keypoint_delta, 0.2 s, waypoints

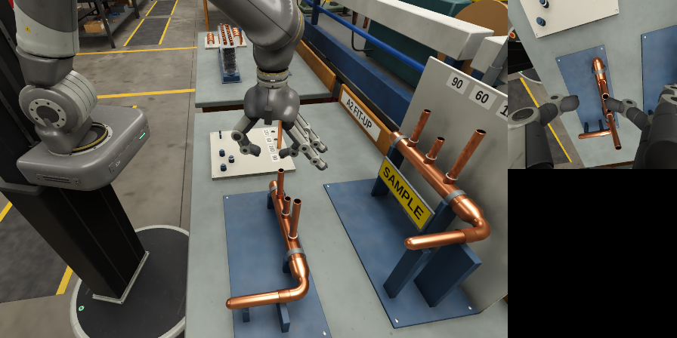R 34 385 493, 0 100 0, 99 0 -15, 41, tips 0 -34 158, 30 121 160, 0 31 160, -30 118 162. Camera 587, -1 66 75, 100 1 0

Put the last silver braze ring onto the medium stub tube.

R451500590506500530491500470t500500500i500505495m500499500r500506495
